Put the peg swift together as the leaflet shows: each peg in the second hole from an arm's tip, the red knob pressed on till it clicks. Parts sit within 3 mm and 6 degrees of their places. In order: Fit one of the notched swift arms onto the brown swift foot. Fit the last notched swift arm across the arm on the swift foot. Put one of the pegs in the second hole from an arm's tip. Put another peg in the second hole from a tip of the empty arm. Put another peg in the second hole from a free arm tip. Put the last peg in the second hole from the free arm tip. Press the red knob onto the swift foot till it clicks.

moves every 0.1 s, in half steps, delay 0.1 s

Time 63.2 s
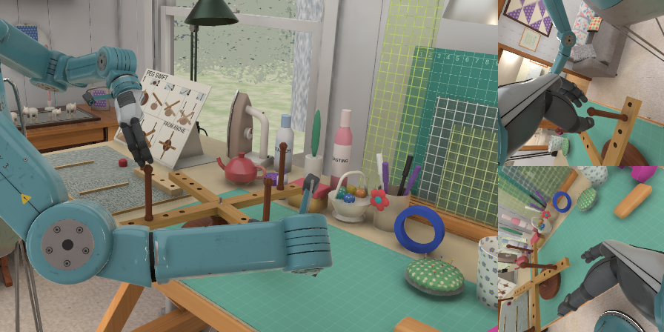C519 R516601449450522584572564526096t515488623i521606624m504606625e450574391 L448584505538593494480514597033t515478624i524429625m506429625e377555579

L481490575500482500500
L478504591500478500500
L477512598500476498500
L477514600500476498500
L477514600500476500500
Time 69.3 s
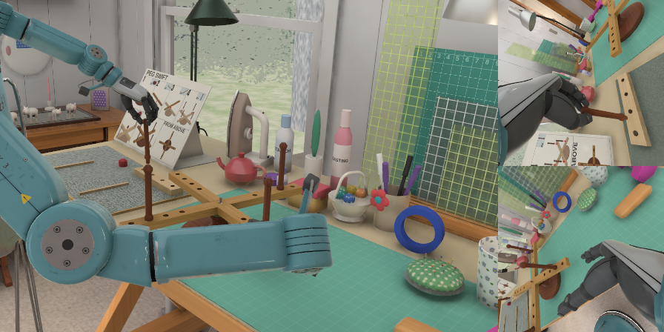C519 R516601449450522584572564526096t515488623i521606624m504606625e450574391 L427595621527592529407516534014t515470624i524441625m506440625e336522588

L556474415500504500500
L556474415500504500500
L555474413500506502500
L556472415500506502500
L556472415e540524505
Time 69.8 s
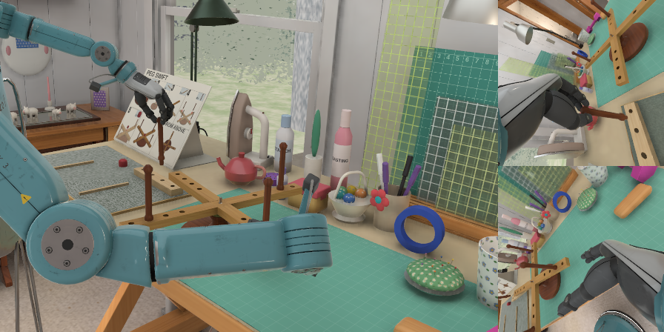C519 R516601449450522584572564526096t515488623i521606624m504606625e450574391 L441588599527592528409515539014t515470624i524441625m506440625e339525589

L556474415500504500500
L556472415500506500500
L552476417500506502500
L546484429
L536494443500502500500
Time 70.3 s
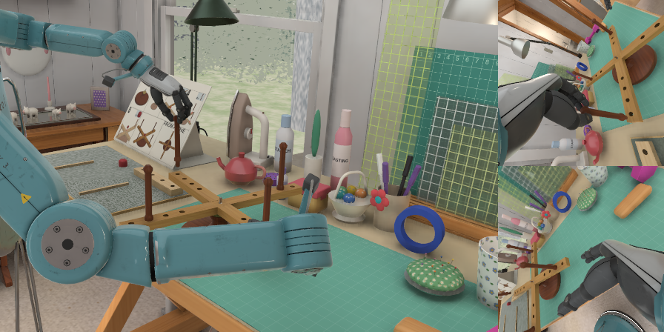C519 R516601449450522584572564526096t515488623i521606624m504606625e450574391 L456580576527592528411513543014t515470624i524441625m506440625e352534590

L524506463500502500500
L511516480
L503520493
L500514498
L500508500
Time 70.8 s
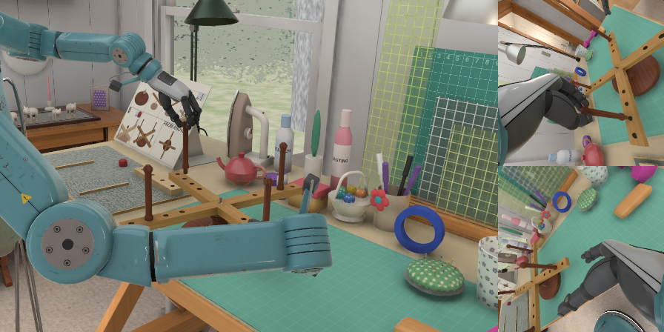C519 R516601449450522584572564526096t515488623i521606624m504606625e450574391 L462582567527592527411513544014t515470624i524441625m506440625e360539588

hold
hold
hold
L498500498
L496502499
L496504499
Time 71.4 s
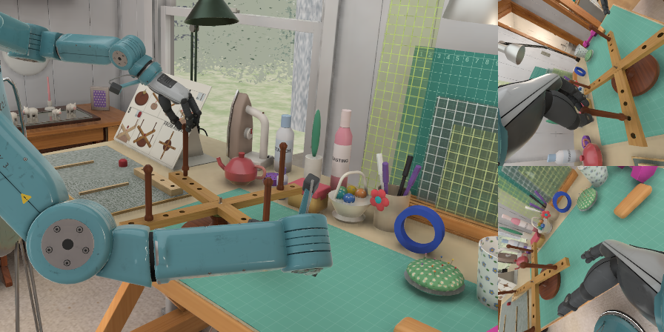C519 R516601449450522584572564526096t515488623i521606624m504606625e450574391 L462583567527592527411513544014t515470624i524441625m506440625e360540588

L498506500
L500508500
L500506500
L500508500
L500510500
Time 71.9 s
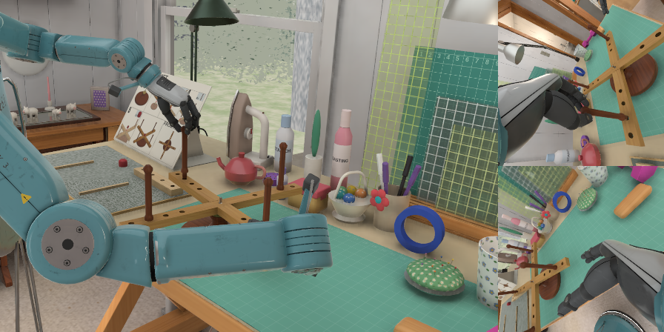C519 R516601449450522584572564526096t515488623i521606624m504606625e450574391 L461585567527592527411513544014t515470624i524441625m506440625e359540588

L500514500
L500516500
L500516500
L500514500
hold
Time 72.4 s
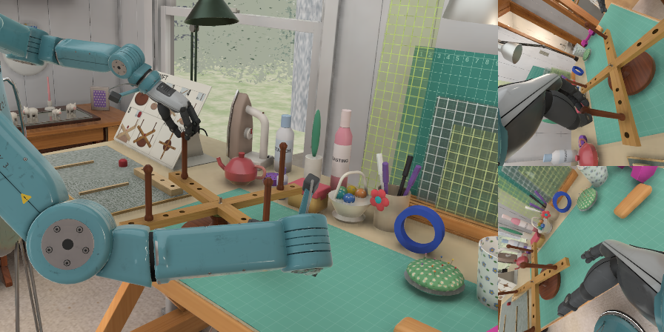C519 R516601449450522584572564526096t515488623i521606624m504606625e450574391 L461589567527592527411513544014t515470624i524441625m506440625e359541588

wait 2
Lt500497500i500501500m500501500
L500500500500498500500t501500500i500501500m500501500
Lt500501500i500499500m500499500
Lt500502500i500498500m500498500
Lt500502500i500497500m500497500
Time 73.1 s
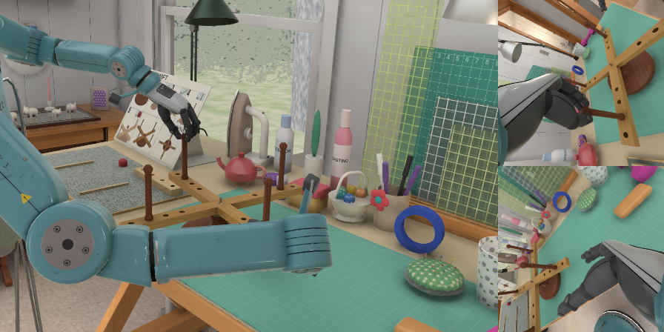C519 R516601449450522584572564526096t515488623i521606624m504606625e450574391 L461589567527592528411513544016t515471625i524440626m506440626e359542588

Lt500503500i500497500m500496500
Lt500507500i500491500m500491500
Lt500505500
L500494500
L498486498
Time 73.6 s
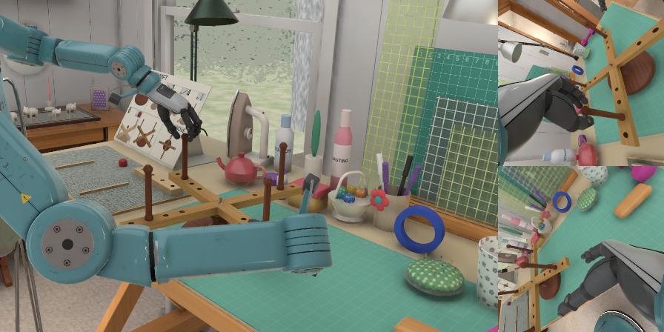C519 R516601449450522584572564526096t515488623i521606624m504606625e450574391 L461589567527592528411513544030t515477625i524432626m506431626e359542588

L496474501498500500500
L495464507496500503500i500499500m500499500
L492462526491502506500t500504500i500495500m500496500
L488472547485504509500
L489500561481506509500
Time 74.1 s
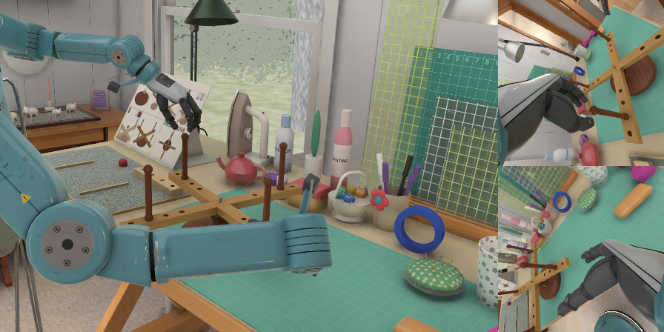C519 R516601449450522584572564526096t515488623i521606624m504606625e450574391 L460582569525594524411512544035t515478625i524428626m506428626e358538589

L490530567479506508500
L490562559481506508500
L492582546485504507500
L492594536489504506500
L494594532491504504500
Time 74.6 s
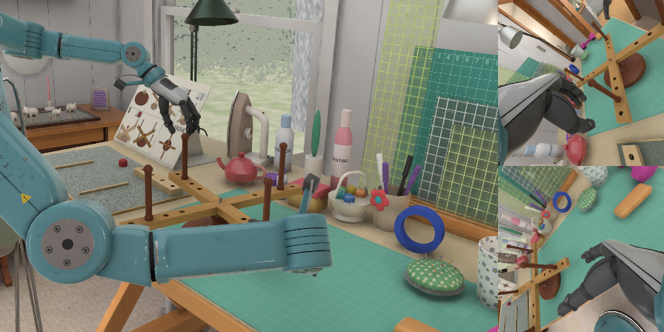C519 R516601449450522584572564526096t515488623i521606624m504606625e450574391 L457593584519598507412513546041t515481625i524425626m506425626e357539589

L496588521492502503500
L497580509
L498566498
L499552492500500500500
L497532494
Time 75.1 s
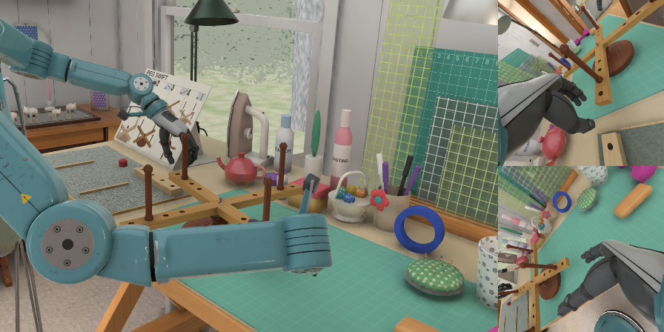C519 R516601449450522584572564526096t515488623i521606624m504606625e450574391 L456615588516599501413514547041t515481625i524425626m506425626e362550584

L497518496e504502499
L498508498
L495502497
L493500493
L491498494
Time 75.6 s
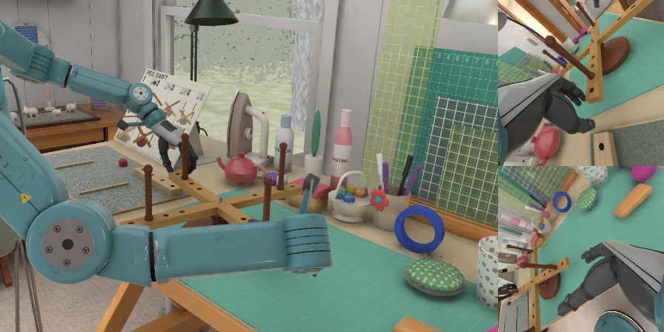C519 R516601449450522584572564526096t515488623i521606624m504606625e450573391 L455620586516599501413514547041t515481625i524425626m506425626e362551584

L489500494
L488500492
L488500492
L490500492
L491500494
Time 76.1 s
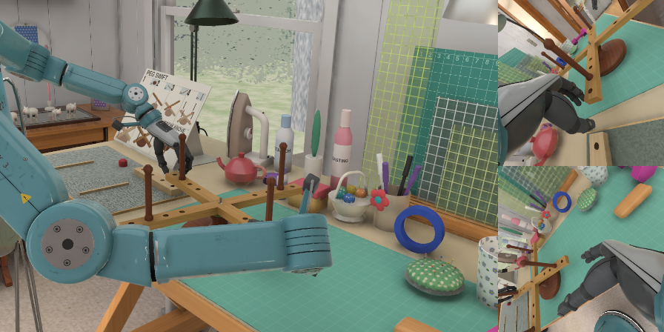C519 R516601449450522584572564526096t515488623i521606624m504606625e450573391 L452620585516599501413514547041t515481625i524425626m506425626e359550584

L491500494
L489500494
L488500492
L489500494
L491500494
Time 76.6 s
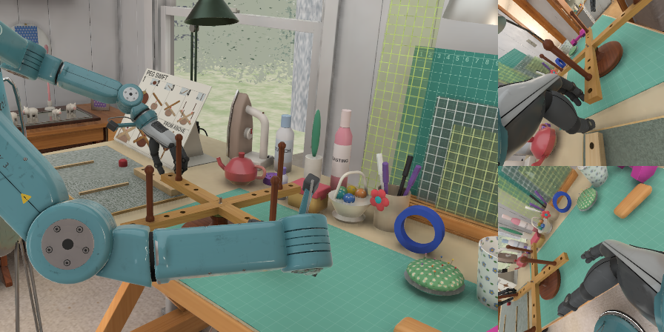C519 R516601449450522584572564526096t515488623i521606624m504606625e450574391 L449620583516599501413514546041t515481625i524425626m506425626e357549585

L493500495
L493500497
L497498505
L497496517
L487498531
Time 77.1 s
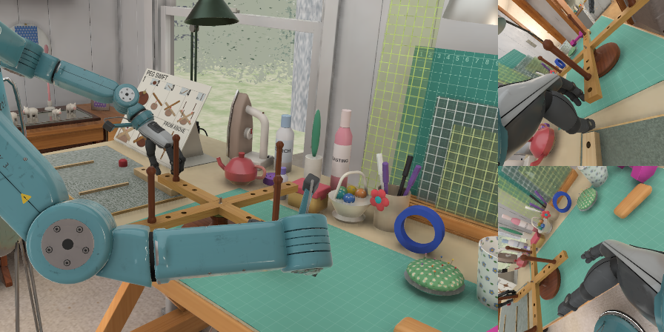C519 R516601449450522584572564526096t515488623i521606624m504606625e450574391 L447619582516599501413514547041t515481625i524425626m506425626e355548585

L472502534
L454502504
L439502468
L437502444
L444502437
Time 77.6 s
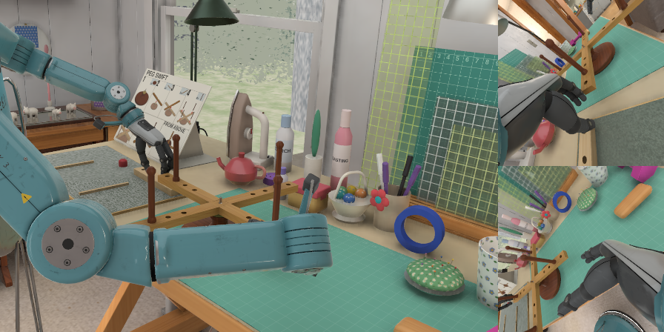C519 R516601449450522584572564526096t515488623i521606624m504606625e450574391 L438620584516599501413514547041t515481625i524425626m506425626e348544586

L475502440
L506502446
L524500463
L523498482
L515500493
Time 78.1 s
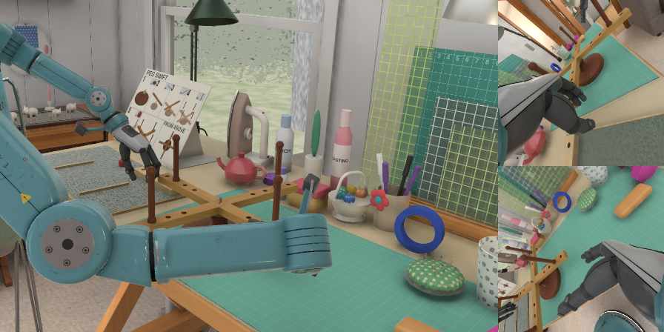C519 R516601449450522584572564526096t515488623i521606624m504606625e450574391 L434620570516599501413514546041t515481625i524425626m506425626e344541587

L508500501
L505500503
L507500505
L507500507
L505500507e511498502
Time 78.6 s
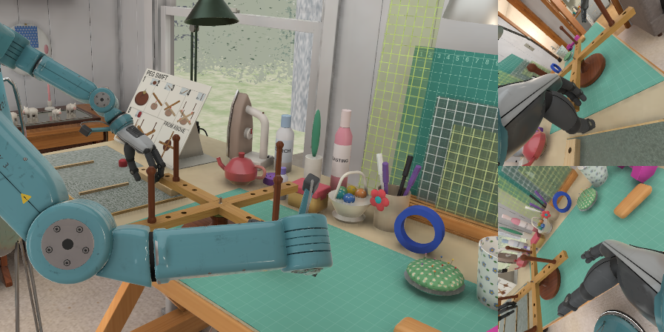C519 R516601449450522584572564526096t515488623i521606624m504606625e450574391 L436620570516599501413514547041t515481625i524425626m506425626e346542587

L505500505
L505500505
hold
hold
hold
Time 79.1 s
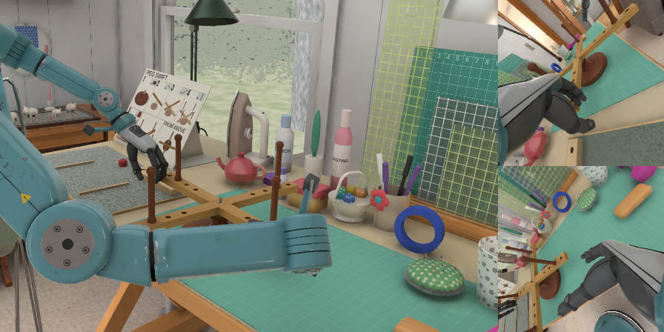C519 R516601449450522584572564526096t515488623i521606624m504606625e450573391 L438620571516599501413514547041t515481625i524425626m506425626e347542587

L496496499
L490490500
L483480507
L478470514500498502500
L474472535500490502500
L469480554500484502500
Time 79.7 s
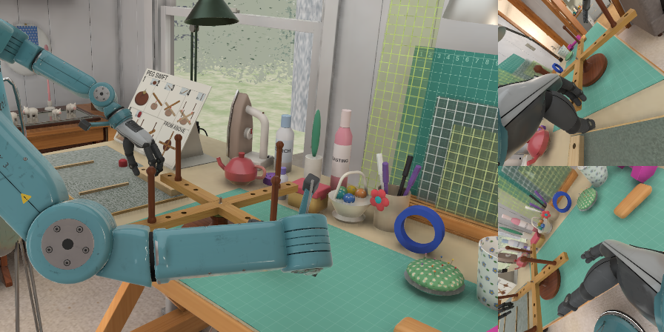C519 R516601449450522584572564526096t515488623i521606624m504606625e450573391 L434616572516599501412513546041t515481625i524425626m506425626e344538588

L465496575501478504500
L463508588501472506500
L462512594501470506500
L462514594503470504500
L462516594503470506500
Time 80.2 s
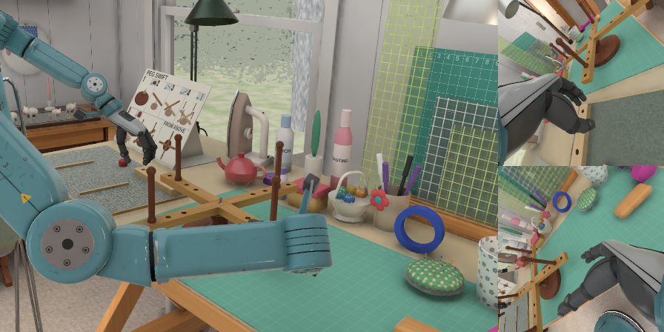C519 R516601449450522584572564526096t515488623i521606624m504606625e450573391 L425615592511599505404510526041t515481625i524425626m506425626e338530588

L463514596503470506500
L463514596503470506500
L460516595503470506500
L462514594503470506500
L463514596503470506500
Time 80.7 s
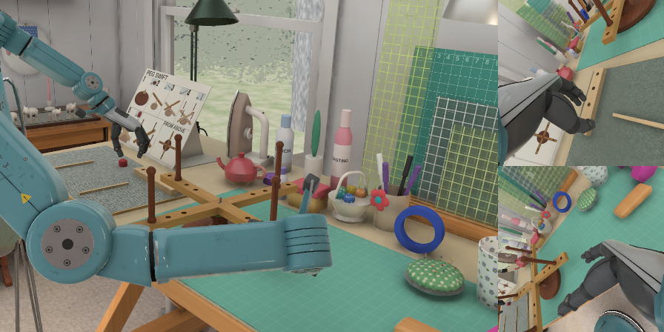C519 R516601449450522584572564526096t515488623i521606624m504606625e450573391 L415619618505599509400505499041t515481625i524425626m506425626e338530588

L463514596503470506500
L462516592503470504500
L466516583503474504500
L474518570503478504500
L482516548503484504500
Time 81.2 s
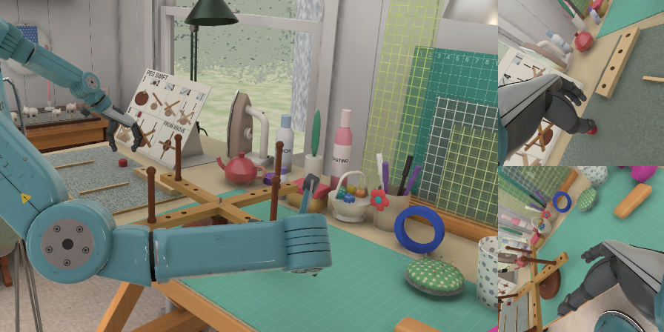C519 R516601449450522584572564526096t515488623i521606624m504606625e450573391 L405623642498599511404501473041t515481625i524425626m506425626e342538587

L491512526
L496506511
L498504502500498500500
hold
L500500500
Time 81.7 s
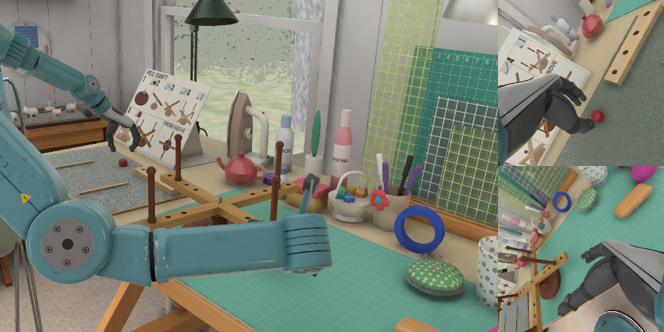C519 R516601449450522584572564526096t515488623i521606624m504606625e450573391 L402625649496599511406500466041t515481625i524425626m506425626e346543587

hold
L500504500
L500510500
L500520502e516512497
L499532504
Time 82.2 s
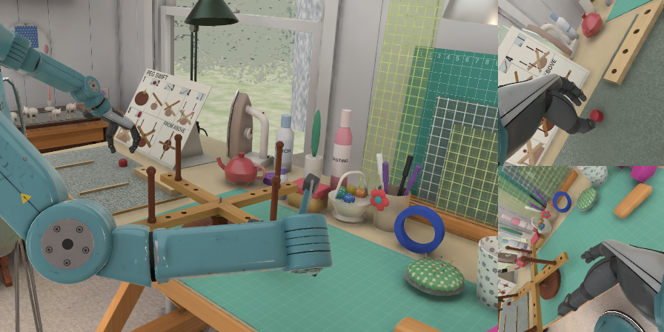C519 R516601449450522584572564526096t515488623i521606624m504606625e450573391 L402627649496599511406500465041t515481625i524425626m506425626e346544586

L499536504
L498536502
L499526504t500493500i500506500m500506500
L500518502
L500510500t500493500i500506500m500506500
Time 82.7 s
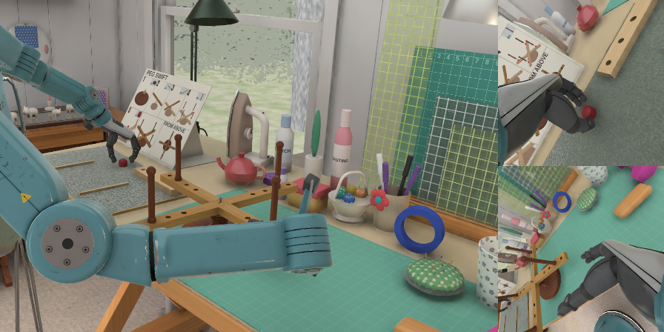C519 R516601449450522584572564526096t515488623i521606624m504606625e450573391 L402635650496599511406500465036t515478625i524427626m506428626e353551584

L500504500t500494500i500507500m500506500
Lt500495500i500507500m500506500
Lt500495500i500507500m500506500
Lt500500499i500507499m500501499
L500500500500502502500t501492497i499504498m500504498
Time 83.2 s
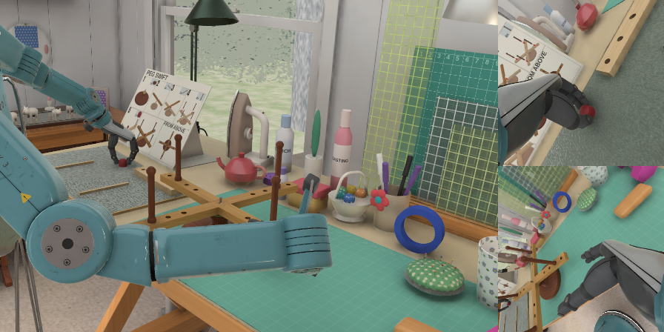C519 R516601449450522584572564526096t515488623i521606624m504606625e450573391 L402636650496599511406500465022t515473625i524436626m507435626e355552583

Lt502484495i499506498m500507497
L500500500500500500500t502483496
L500496500i499506498
L500490500
L500478500i498507498m499507497
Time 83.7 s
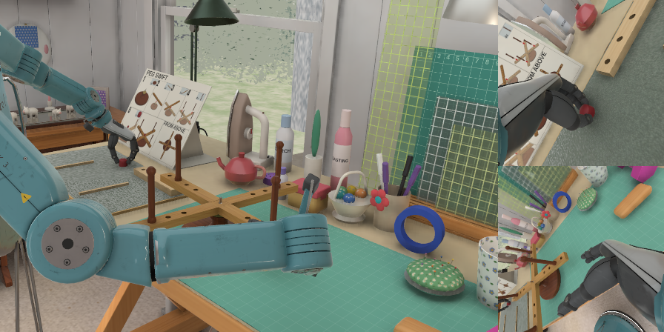C519 R516601449450522584572564526096t515488623i521606624m504606625e450573391 L402635650495599512406500466020t515471624i524437626m507435625e355552584

L500464500
L498458500
L498460500t501485495i499508497
L500472500m500507497
Lt501484495
